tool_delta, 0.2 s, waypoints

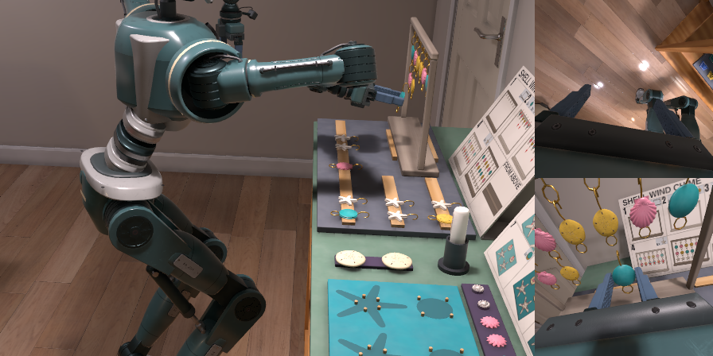R 346 558 1741, 97 22 -4, -4 1 -100, 38. L -103 592 2212, 0 100 0, 42 0 -91, 110. Base. Camera 722, 1 41 91, 100 -2 0

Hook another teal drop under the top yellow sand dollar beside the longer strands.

R508456506501512500494 L500500500500500500500 B500500500
